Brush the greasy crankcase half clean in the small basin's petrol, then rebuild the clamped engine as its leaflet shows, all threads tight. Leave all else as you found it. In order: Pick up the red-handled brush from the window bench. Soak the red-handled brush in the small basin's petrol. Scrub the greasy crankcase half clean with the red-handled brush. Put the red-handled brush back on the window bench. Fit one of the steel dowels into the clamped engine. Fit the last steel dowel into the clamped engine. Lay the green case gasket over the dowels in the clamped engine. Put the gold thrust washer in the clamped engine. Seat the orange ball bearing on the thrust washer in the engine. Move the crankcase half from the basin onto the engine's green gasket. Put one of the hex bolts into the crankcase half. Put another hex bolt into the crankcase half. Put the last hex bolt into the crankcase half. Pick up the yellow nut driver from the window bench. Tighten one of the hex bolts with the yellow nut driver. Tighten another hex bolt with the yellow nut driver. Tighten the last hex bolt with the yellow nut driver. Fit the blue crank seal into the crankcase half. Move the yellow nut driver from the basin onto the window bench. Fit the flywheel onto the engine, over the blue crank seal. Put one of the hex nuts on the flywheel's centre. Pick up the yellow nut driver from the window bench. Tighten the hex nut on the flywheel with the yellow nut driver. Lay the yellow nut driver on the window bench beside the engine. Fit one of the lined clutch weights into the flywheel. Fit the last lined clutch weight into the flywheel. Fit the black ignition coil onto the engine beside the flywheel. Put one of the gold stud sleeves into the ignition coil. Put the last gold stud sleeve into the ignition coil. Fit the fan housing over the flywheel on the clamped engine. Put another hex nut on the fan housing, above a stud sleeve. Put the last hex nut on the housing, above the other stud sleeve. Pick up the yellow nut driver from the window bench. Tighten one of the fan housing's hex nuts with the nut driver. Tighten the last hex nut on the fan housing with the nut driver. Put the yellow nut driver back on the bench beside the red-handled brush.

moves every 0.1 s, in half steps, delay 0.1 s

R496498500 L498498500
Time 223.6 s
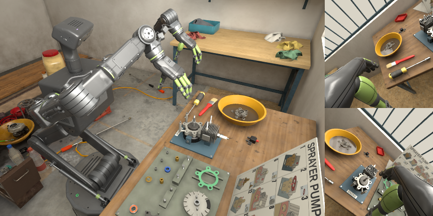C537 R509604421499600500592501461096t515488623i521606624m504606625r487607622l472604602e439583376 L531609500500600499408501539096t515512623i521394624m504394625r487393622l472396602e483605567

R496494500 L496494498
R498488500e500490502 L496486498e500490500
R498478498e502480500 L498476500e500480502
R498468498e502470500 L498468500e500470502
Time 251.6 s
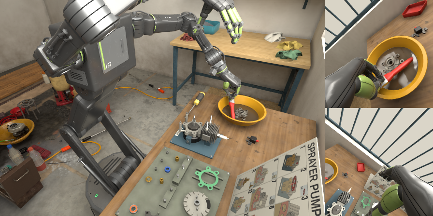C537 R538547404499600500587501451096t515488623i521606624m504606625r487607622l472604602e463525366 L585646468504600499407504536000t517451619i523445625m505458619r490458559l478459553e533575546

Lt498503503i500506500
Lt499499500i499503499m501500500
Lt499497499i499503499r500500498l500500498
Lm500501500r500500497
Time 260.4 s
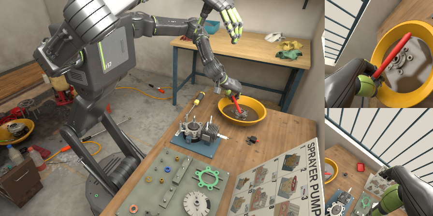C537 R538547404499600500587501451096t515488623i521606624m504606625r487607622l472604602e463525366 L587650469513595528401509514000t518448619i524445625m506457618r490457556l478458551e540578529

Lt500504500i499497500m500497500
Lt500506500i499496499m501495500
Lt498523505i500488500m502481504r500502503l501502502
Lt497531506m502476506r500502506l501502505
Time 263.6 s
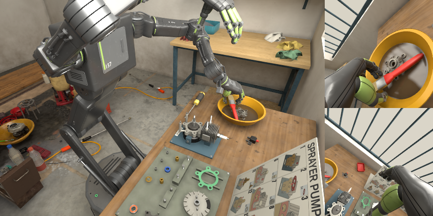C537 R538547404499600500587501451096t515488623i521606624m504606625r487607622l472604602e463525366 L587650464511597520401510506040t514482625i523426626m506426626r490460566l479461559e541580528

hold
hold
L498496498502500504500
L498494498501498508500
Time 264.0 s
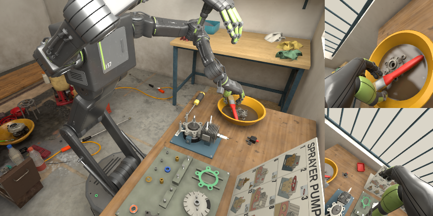C537 R538547404499600500587501451096t515488623i521606624m504606625r487607622l472604602e463525366 L587651464511598519401510505039t515480625i523426626m506426626r490460566l479461559e541580527

L498494498499498506500
hold
hold
hold
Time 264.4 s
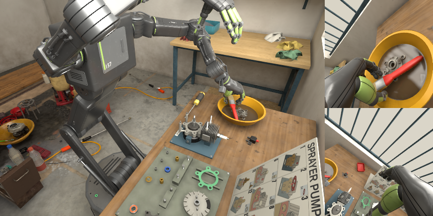C537 R538547404499600500587501451096t515488623i521606624m504606625r487607622l472604602e463525366 L587650464506598520400506504039t515480625i523426626m506426626r490460566l479461559e541580527

hold
Lt500494500i500506500m500506500
hold
Lt500494500i500506500m500506500
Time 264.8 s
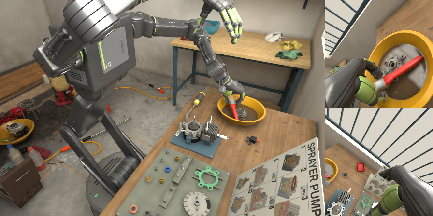C537 R538547404499600500587501451096t515488623i521606624m504606625r487607622l472604602e463525366 L587650464506598520400506504036t515479625i523428626m506428626r490460566l479461559e541580527

Lt500495500i500506500m500506500
Lt500499500i500502500m500501500
Lt502483495i499509497m500507496r500500499l500500499
Lt504467487i498516494m499514493r500500497l500500497
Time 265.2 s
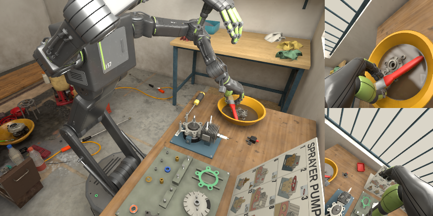C537 R538547404499600500587501451096t515488623i521606624m504606625r487607622l472604602e463525366 L587650464506598520400506504027t515475625i524433626m506433626r490460566l479461559e541580527

Lt505458479i497522491m499520490
Lt505459480r500500497l501500497
Li497523492m499521491r500500497
Lt506464482m498523489r500500497l501499498
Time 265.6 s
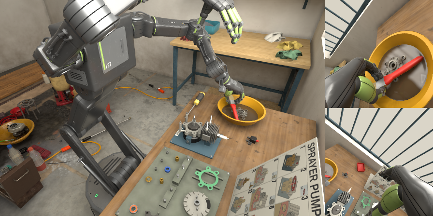C537 R538547404499600500587501451096t515488623i521606624m504606625r487607622l472604602e463525366 L587650463507598519400506504019t514468623i523436625m507433625r490460563l479461556e541580527

Lt506465483i498521492r500500497l500500498
L496506504i499519492m499521489l500500498
Lt504478490i500512495m500514494r500499498l500499498
Lt503480491i499510496m500512495l500499499
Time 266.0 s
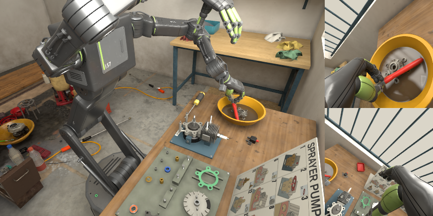C537 R538547404499600500587501451096t515488623i521606624m504606625r487607622l472604602e463525366 L587648463508598519400507504003t515459620i522443623m506440623r490460559l479460553e541579527

Lt501492498i500504499m499505499r500500502l500500502
L495520508t500506503i501496502m499498502r500500504l500501506
L502514504t500517505i502490503m500491504l500501504
L501516506t500514504i502488504m500491504r500500502
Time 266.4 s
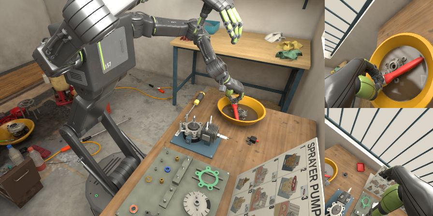C537 R538547404499600500587501451096t515488623i521606624m504606625r487607622l472604602e463525366 L587649463508598519400507504000t515455619i522446622m506445621r490460560l479460554e541579527

L503518506i502486505m501491504r500500502l500500502
L503520506i502488504m500493504
L503522508i501487503r500500502
Li500500499m500496503r500500502l500500501
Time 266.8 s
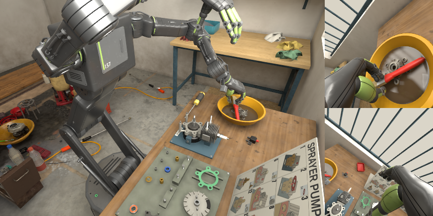C537 R538547404499600500587501451096t515488623i521606624m504606625r487607622l472604602e463525366 L589649463508598519400507504020t515470624i524434626m506436624r490460564l478461558e541580526

L495516508i499504499
Li499505499
Lm500501501
Li500503500m500503500
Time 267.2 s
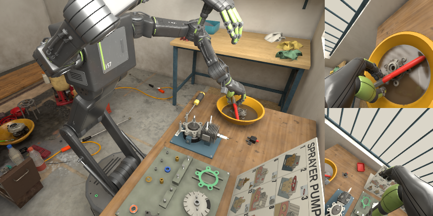C537 R538547404499600500587501451096t515488623i521606624m504606625r487607622l472604602e463525366 L589652464507598520400506504023t515470624i524434626m506432627r490460565l478461559e541581526

Lm500504498
Lm500504498
Li500502499m500503498
hold
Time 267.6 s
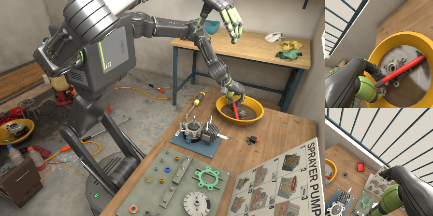C537 R538547404499600500587501451096t515488623i521606624m504606625r487607622l472604602e463525366 L589652464506598520400506504020t515470624i524436626m506435626r490460565l478461559e541581527

Lm500502499
hold
Lt500495500i499500500m500501500
Li500499500m500499500
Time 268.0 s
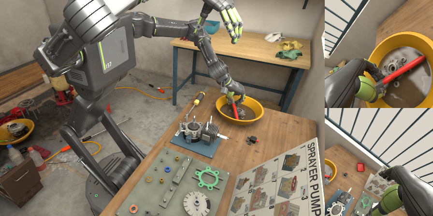C537 R538547404499600500587501451096t515488623i521606624m504606625r487607622l472604602e463525366 L589652464506598520400506504019t515470624i524437625m506436625r490460565l478461559e541581527

Lt500495500
Lt500495500
Lt500495500
Lt500495500
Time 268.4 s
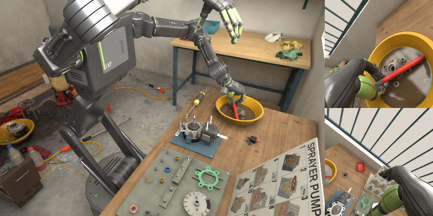C537 R538547404499600500587501451096t515488623i521606624m504606625r487607622l472604602e463525366 L589652464506598520400506504015t515465625i524436625m506435625r490460565l478461559e541581527

Lt500496498i500502499m500502499
Lt501490496i499505499m500506498r500500498l501500498
Lt502483493i499509498m499510497r500500497
Lt502484493m499510496l501500497
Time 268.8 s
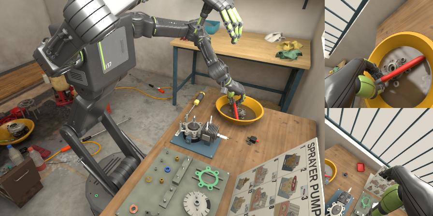C537 R538547404499600500587501451096t515488623i521606624m504606625r487607622l472604602e463525366 L589652464506598520400506504010t515461624i524437625m506436625r490460565l479461559e541581526

Li499508497r500500497
Lt502484494i498508497l500500498
Lr500500497l500500498
Ll500499498
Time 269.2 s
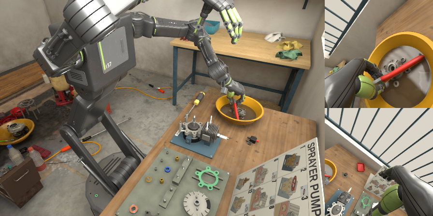C537 R538547404499600500587501451096t515488623i521606624m504606625r487607622l472604602e463525366 L589652464506598520400506504008t515460623i524438625m506437625r491460561l479461556e541581526

Lr499500497l500499498
hold
Lt503480492i499510497m500511496r500499498l500499498
Lt505468483i498517494m500517492
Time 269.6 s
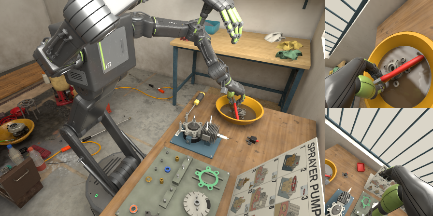C537 R538547404499600500587501451096t515488623i521606624m504606625r487607622l472604602e463525366 L589652464506598520400506504008t515460623i523438625m506437625r490460558l479460553e541581526

L498496500t506464479i498519492m499519490r500498499
L496488500i497520492m498520490l500499499
L498478498r499499499
L500466496492498501500r499499499
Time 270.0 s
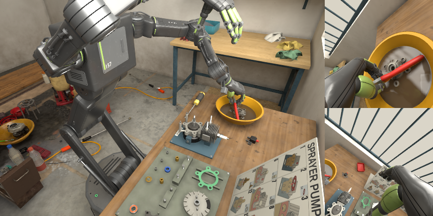C537 R538547404499600500587501451096t515488623i521606624m504606625r487607622l472604602e463525366 L589651464506598520400506504007t515459623i524438625m504437625r490458557l478458552e541580527

L505460494483498504500t505465479i498521491e498478518
L511462493481498504500
L519466490483496504500
L528476485488498503500
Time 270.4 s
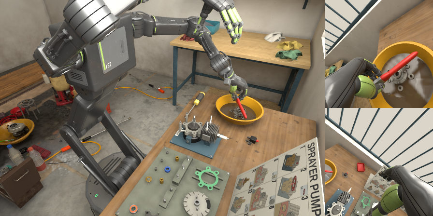C537 R538547404499600500587501451096t515488623i521606624m504606625r487607622l472604602e463525366 L591644463504599510400504503006t516459623i522437625m502439624r489457556l478458551e540577530

L534484481492498501500
L536490480494498501500t503465480i498522491
L538490482494500501500
L536488484492500499500
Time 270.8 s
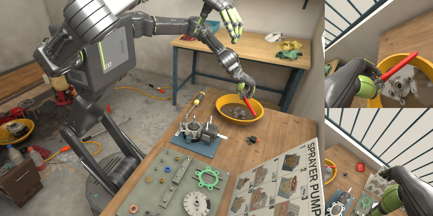C537 R538547404499600500587501451096t515488623i521606624m504606625r487607622l472604602e463525366 L598641459502600503400502500006t516459623i522437625m502439624r489457556l478458551e541576527

L532488485492498499500
L519492490
hold
Lt502465480
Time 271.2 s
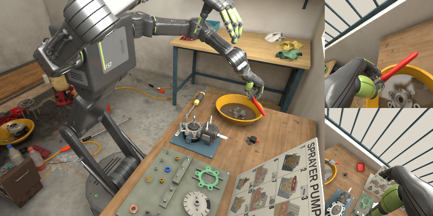C537 R538547404499600500587501451096t515488623i521606624m504606625r487607622l472604602e463525366 L605639456501600498400501500006t515459623i522437625m502439624r489457556l478458551e542577523

hold
hold
hold
hold
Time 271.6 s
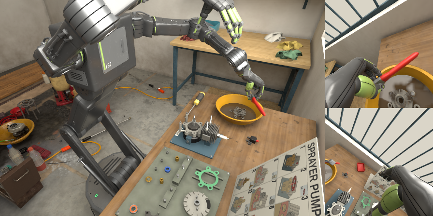C537 R538547404499600500587501451096t515488623i521606624m504606625r487607622l472604602e463525366 L605639456501600498400501500006t515459623i522437625m502439624r489457556l478458551e542577523

L496496500t501466480
hold
hold
L484478498482496500500
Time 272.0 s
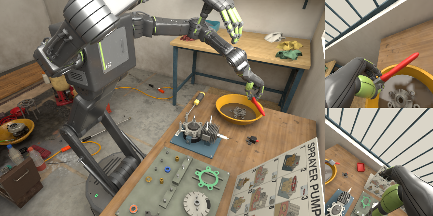C537 R538547404499600500587501451096t515488623i521606624m504606625r487607622l472604602e463525366 L605639456501600498400501500006t514459623i522437625m502439624r489457556l478458551e542577523

L468464495462490498500
L453478489446486496500e475508572
L439502484436486495500e469522571
L434516481432484493500
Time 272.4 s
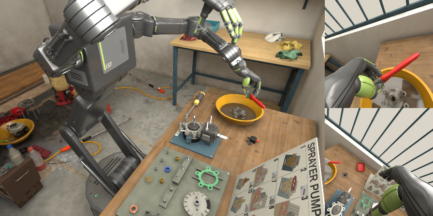C537 R538547404499600500587501451096t515488623i521606624m504606625r487607622l472604602e463525366 L600635453504596473400502493006t514459623i522437625m502439624r489457556l478458551e539577534

L434520479432484493500
L438528480435484491500
L444534482439484490500t501466481i498522490m503519490
L459540486451488491500
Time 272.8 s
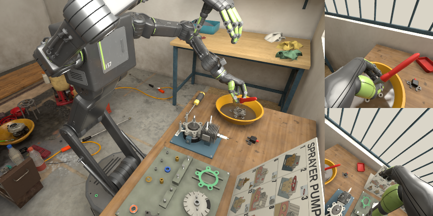C537 R538547404499600500587501451096t515488623i521606624m504606625r487607622l472604602e463525366 L587639448515571431402501480006t514459623i522438625m502439624r489457556l478458551e530588546

L477546492465492492500e464574500
L490536497481496494500e472554497
L496514500e488522497
hold
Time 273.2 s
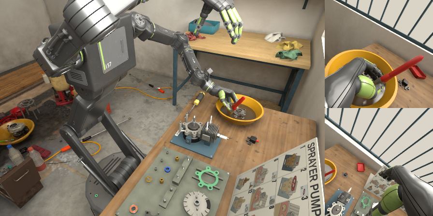C537 R538547404499600500587501451096t515488623i521606624m504606625r487607622l472604602e463525366 L581647446523549416403500474007t513460623i522439624m504438625r489457556l478458551e523602548

hold
L498474500504500500500e504492504
L500454500508500503500e507482507
L510456501519500506500e518470498
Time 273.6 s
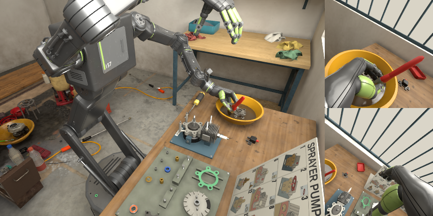C537 R538547404499600500587501451096t515488623i521606624m504606625r487607622l472604602e463525366 L581646446523549416403501474007t513460623i522439624m504438625r489457556l478458551e523602548

L520468500529500507500e530462485
L526480499533500507500
L530490501535500510500
L530494501535500510500
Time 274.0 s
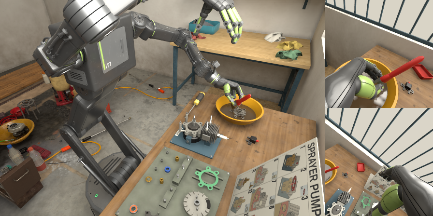C537 R538547404499600500587501451096t515488623i521606624m504606625r487607622l472604602e463525366 L585639446520565427403501474007t513460623i522439624m504438625r489457556l478458551e528595546

L530496501535500508500
L528502501535500508500
L526508501533500509500
L518516498529500507500
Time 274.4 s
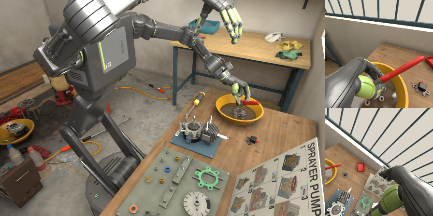C537 R538547404499600500587501451096t515488623i521606624m504606625r487607622l472604602e463525366 L592640447515584447403501474007t513460623i522439624m504438625r489457556l478458551e534590538

L510520497524500504500
L502514498514500503500
hold
hold
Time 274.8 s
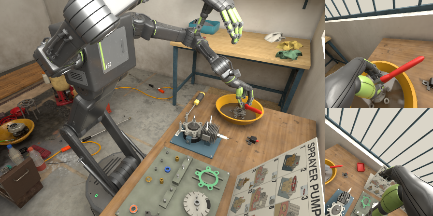C537 R538547404499600500587501451096t515488623i521606624m504606625r487607622l472604602e463525366 L595645447510592463403500474007t513460623i522439624m504438625r489457556l478458551e537590530

hold
L494502499
L490508499
L490508499
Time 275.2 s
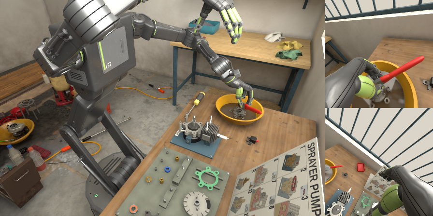C537 R538547404499600500587501451096t515488623i521606624m504606625r487607622l472604602e463525366 L595645448510592463403500474007t513460623i522439624m504438625r489457556l478458551e537590530

L494506499
L496504498
hold
hold
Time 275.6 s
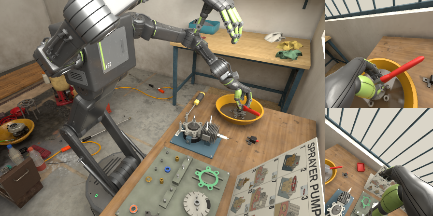C537 R538547404499600500587501451096t515488623i521606624m504606625r487607622l472604602e463525366 L594647447510592463403500474007t513460623i522439624m504438625r489457556l478458551e537591530

hold
L496498500
L496500500
hold
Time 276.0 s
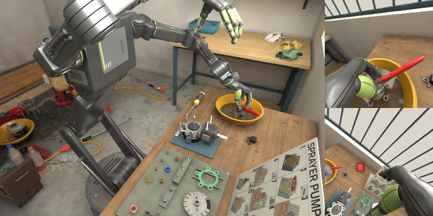C537 R538547404499600500587501451096t515488623i521606624m504606625r487607622l472604602e463525366 L594648447510592463403500474007t513460623i522439624m504438625r489457556l478458551e537592530

L498498500
hold
hold
L498498500
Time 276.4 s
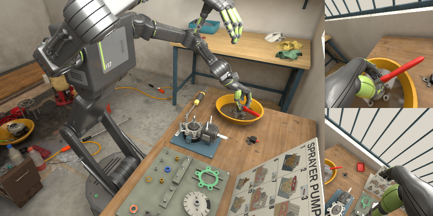C537 R538547404499600500587501451096t515488623i521606624m504606625r487607622l472604602e463525366 L594648447510592463403500474007t513460623i522439624m504438625r489457556l478458551e537592530

L498500500
hold
hold
hold
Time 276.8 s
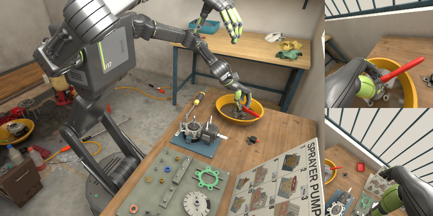C537 R538547404499600500587501451096t515488623i521606624m504606625r487607622l472604602e463525366 L594648448510592463403501474007t513460623i522439624m504438625r489457556l478458551e537592530

L504498500
L506498503
L486498497
L471498491t503466482m501520489e500498500
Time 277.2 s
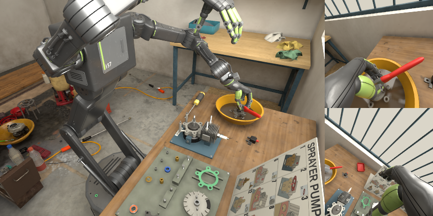C537 R538547404499600500587501451096t515488623i521606624m504606625r487607622l472604602e463525366 L595648448510592463403500474007t513460623i522439624m504438625r489457556l478458551e537592530

L498498500e502496498
L531496507e505494494
L504496500t504465481m504521488
L467496491
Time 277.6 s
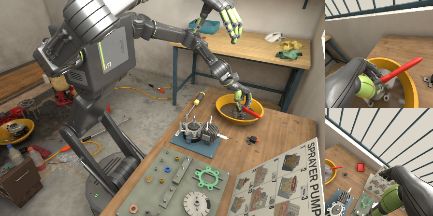C537 R538547404499600500587501451096t515488623i521606624m504606625r487607622l472604602e463525366 L596648448511592463403501474007t512461624i522439624m500439624r489457556l478458551e537591530

L490496499m503520489
L527498509i498518492m499518491
L504498500t507464480m501519490
L467498491m503521489
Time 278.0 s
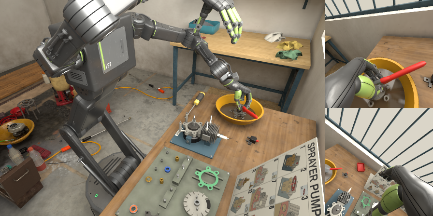C537 R538547404499600500587501451096t515488623i521606624m504606625r487607622l472604602e463525366 L596648448511592463403501474007t510461623i522441624m502439624r489457556l478458551e537591530

L490496497m500519490
L527496507t509464480m498518491
L504496500
L467498491
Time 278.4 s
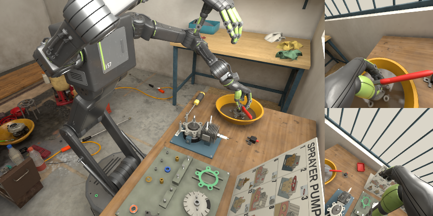C537 R538547404499600500587501451096t515488623i521606624m504606625r487607622l472604602e463525366 L596648448511592463403501474006t508461623i523443623m506437624r489457556l478458551e537592530

L490498499t512464481m498519491
L527496509e505492494
L504496500e504490496
L467496491t513464480
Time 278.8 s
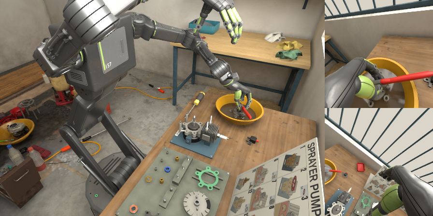C537 R538547404499600500587501451096t515488623i521606624m504606625r487607622l472604602e463525366 L596648448511592463403501474006t509461623i523443623m508437624r489457556l478458551e537591530

L490496497
L527498509
L504498500
L467496491
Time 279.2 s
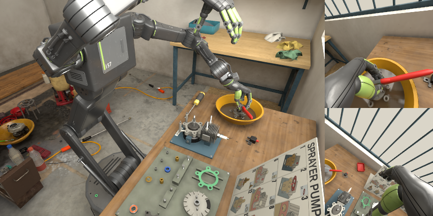C537 R538547404499600500587501451096t515488623i521606624m504606625r487607622l472604602e463525366 L596648448511592463403501474006t510461623i523442624m508437624r489457556l478458551e537591530

L490496497t514464480m498520490
L527496509
L504496500
L467498491t513463479i497517492m494517491
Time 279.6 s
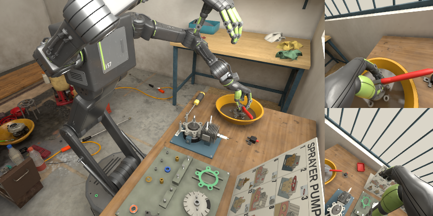C537 R538547404499600500587501451096t515488623i521606624m504606625r487607622l472604602e463525366 L594648448511592463403501474006t511461624i523442624m511438624r489457556l478458551e537591530

L490498497
L529496509
L504496500t513463479m498519491
L467498491
